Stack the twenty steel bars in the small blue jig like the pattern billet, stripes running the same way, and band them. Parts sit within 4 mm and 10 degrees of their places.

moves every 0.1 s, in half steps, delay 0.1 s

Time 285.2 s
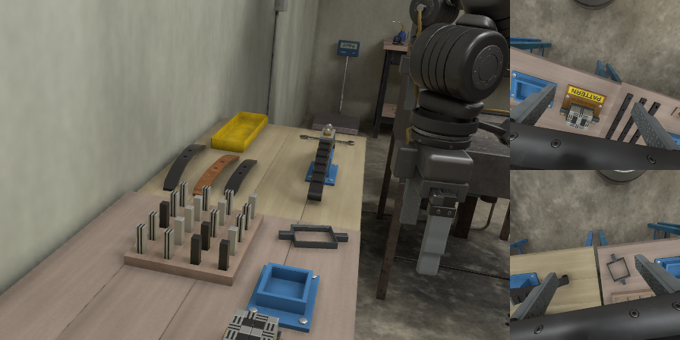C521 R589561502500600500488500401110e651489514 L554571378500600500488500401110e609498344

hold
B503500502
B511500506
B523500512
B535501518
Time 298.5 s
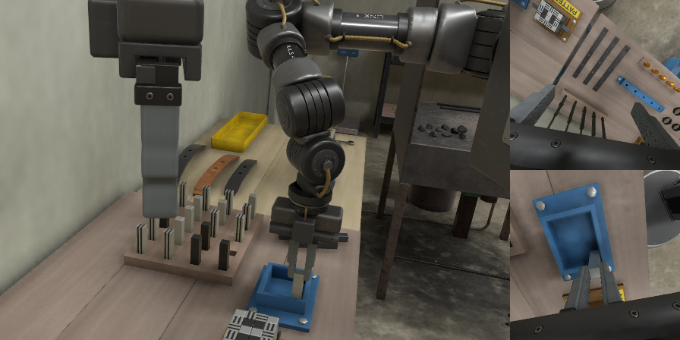C521 R527616425500600500598500478016e509518475 L486536333500600500517500401110e548463315

R500500500500500500510
hold
hold
hold
R502492499
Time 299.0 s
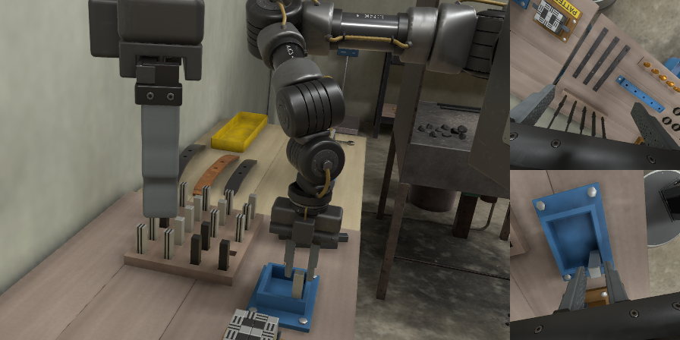C521 R527616425500600500598500478026e509518476 L486536333500600500517500401110e548463315

R502476499
R499468504
R494474510e503470512
R485482527
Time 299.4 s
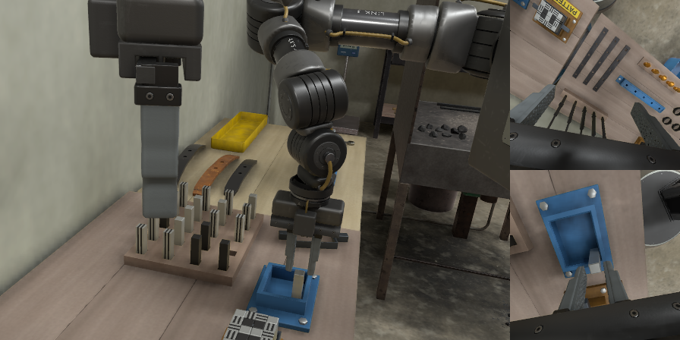C521 R527612425500600500598500478026e510515476 L486536333500600500517500401110e548463315

R472486554
R460490580
R453494597
R448496604
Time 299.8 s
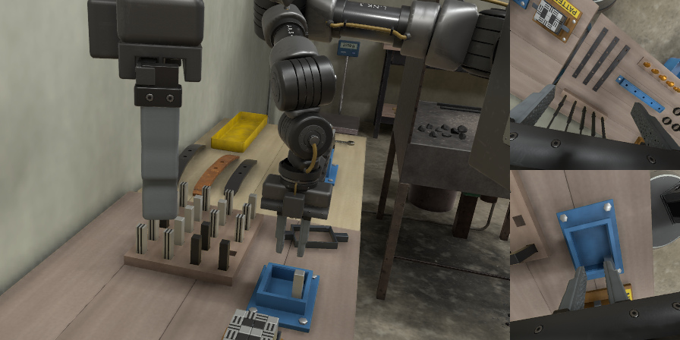C521 R521609438500600500598500478026e515511494 L486536333500600500517500401110e548463315

R447496605e548488597
R445500601
R445502601
R451506597
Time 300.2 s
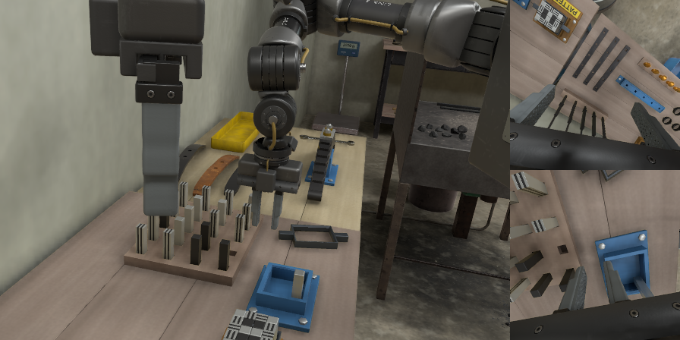C521 R511608457500600500598500478026e523510509 L486536333500600500517500401110e548463315

R456506587
R465510568
R480514539
R492520515
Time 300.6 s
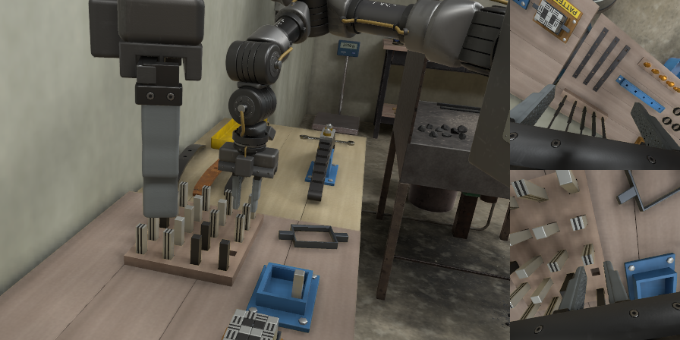C521 R502610475500600500598500478026e531511520 L486536333500600500517500401110e548463315

R497530503
R498530501
R500524500
R500514500
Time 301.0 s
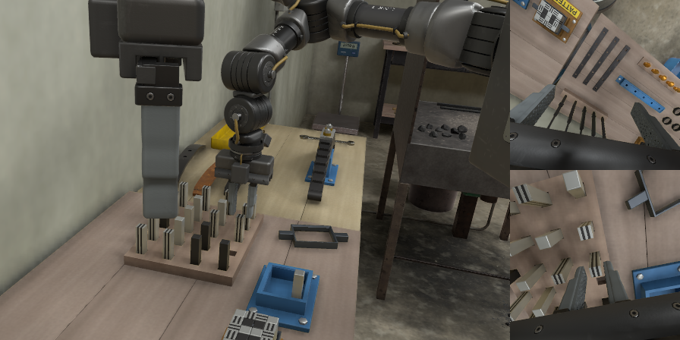C521 R501615477500600500598500478026e531515520 L486536333500600500517500401110e548463315

hold
hold
hold
hold
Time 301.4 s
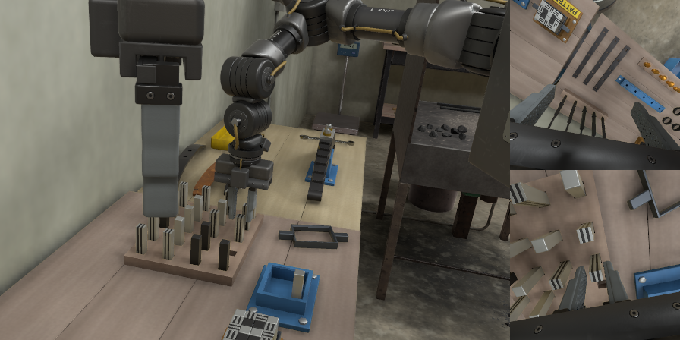C521 R501617477500600500598500478026e530516519 L486536333500600500517500401110e548463315

R500498500500500500487
hold
hold
hold
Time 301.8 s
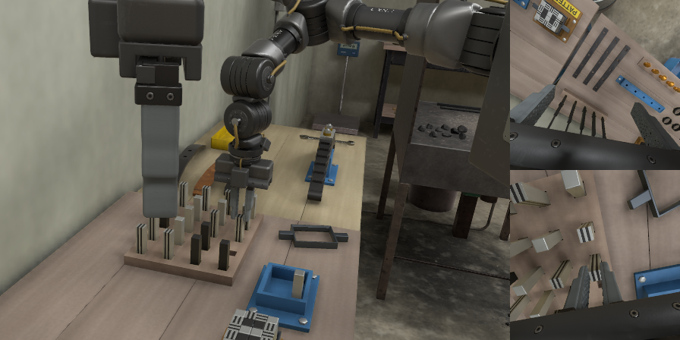C521 R501617477500600500598500478016e530516519 L486536333500600500517500401110e548463315

hold
R502492499500500500496
R502480499e502482501
R499464498
R501454498
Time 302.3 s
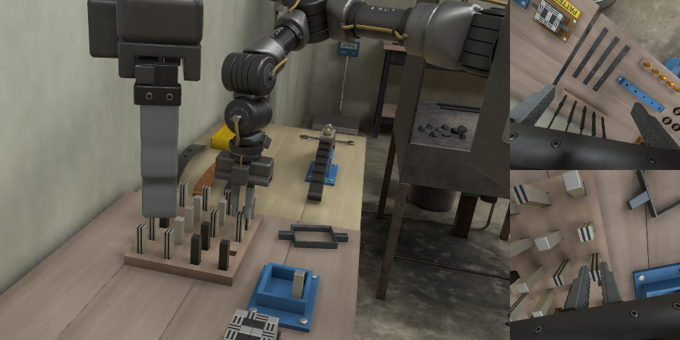C521 R501615477500600500598500478016e530514520 L486536333500600500517500401110e548463315

R502450493
R508458485
R519464465
R528468444
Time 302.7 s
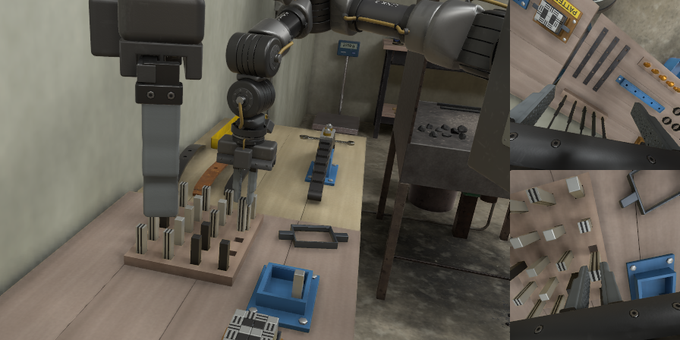C521 R502606475500600500598500478016e532509520 L486536333500600500517500401110e548464316

R537470427
R541474418e465478450
R544476413e461478443
R546480412e459482430
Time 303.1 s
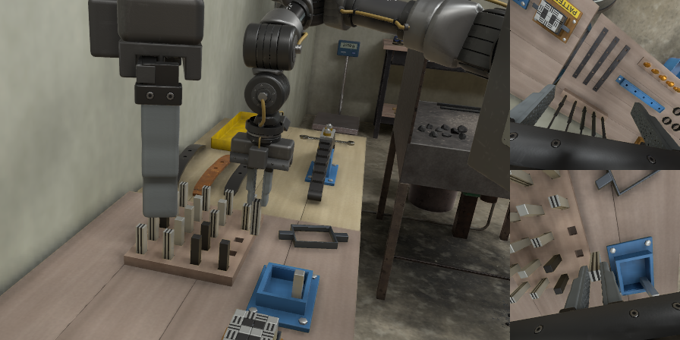C521 R509600460499600500598501478016e527506513 L486536333500600500517500401110e548464316

R546484414e460486426
R544486415
R540488422
R535492434
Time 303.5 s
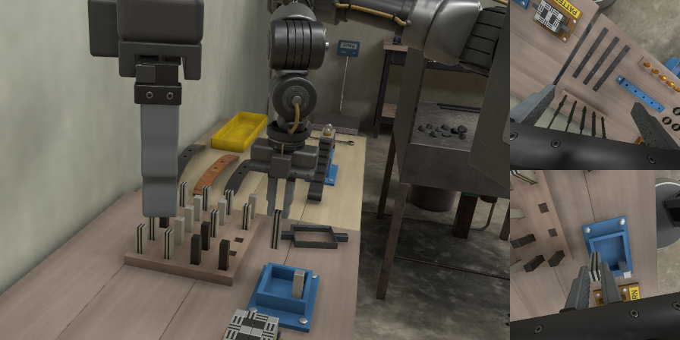C521 R519597442500600500598501478016e518502498 L486536333500600500517500401110e548463315

R523494456
R512498478
R504498493
hold
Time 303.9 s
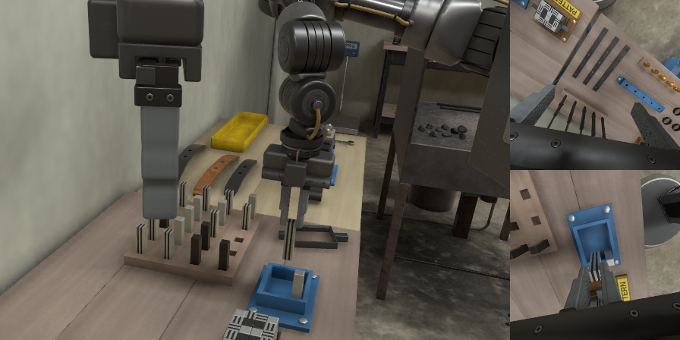C521 R523596434500600500598500478016e514501488 L486536333500600500517500401110e548463315

hold
hold
R517512493
R532528489501500502500
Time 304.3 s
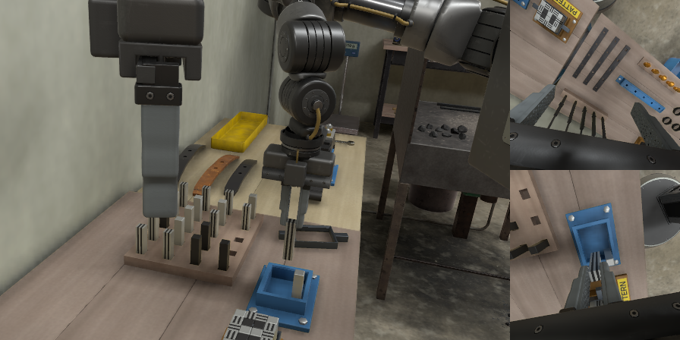C521 R524597433500600500598500478016e514502487 L486536333500600500517500401110e548463315

R533542484
R522546483
R511552488e490540474
R505554495
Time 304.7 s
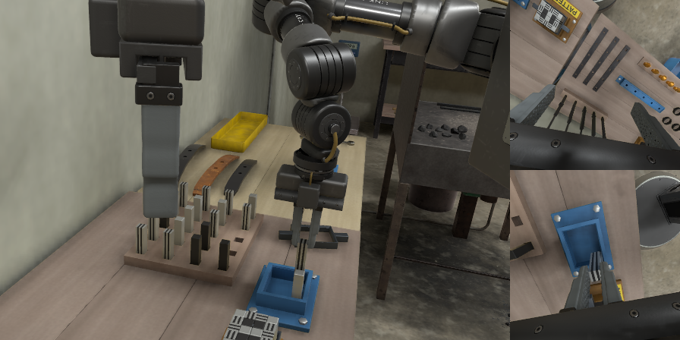C521 R529605430499600500598501478016e511508482 L486536333500600500517500401110e548463315

R500548500
R500538500
R500526500
R502516499
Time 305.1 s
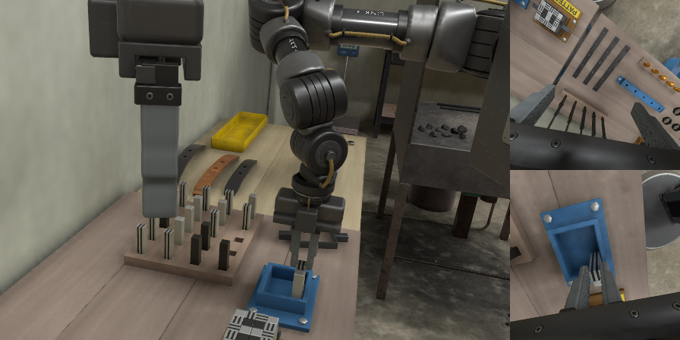C521 R529615430499600500598501478016e510516480 L486536333500600500517500401110e548463315

R502506499
hold
R500500500
hold
R500500500500500500510
hold
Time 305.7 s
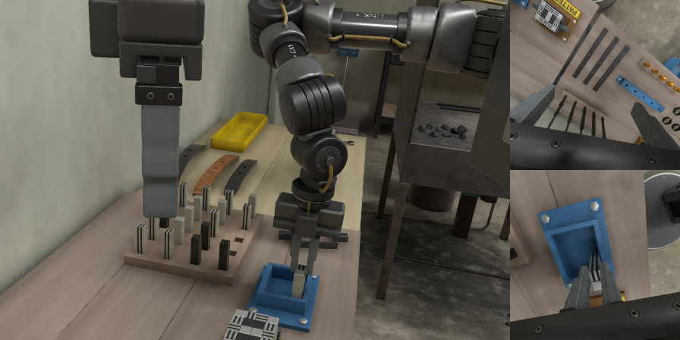C521 R529616430499600500598501478016e510518480 L486536333500600500517500401110e548463315

hold
hold
R500498500
R500484500
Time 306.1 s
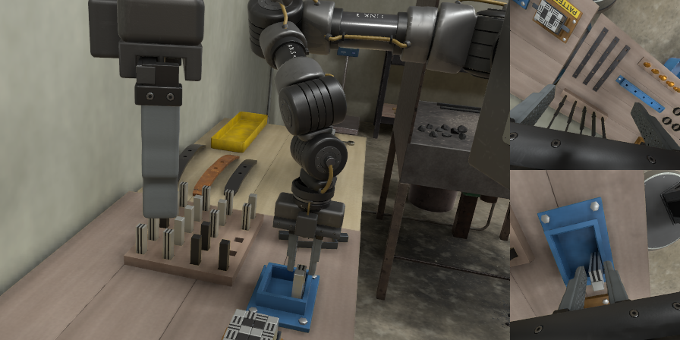C521 R529616430499600500598501478026e510518480 L486536333500600500517500401110e548463315

R500470500
R495468505500494500500
R489478513500482500500
R472486533500464500500
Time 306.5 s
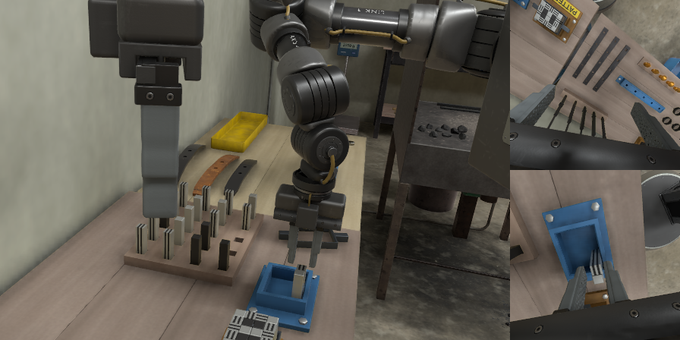C521 R528612431499600500598501480026e511515481 L486536333500600500517500401110e548463315

R455490552500446500500
R439492569500436500500e531480579
R433494579502432499500
R428494583502432499500
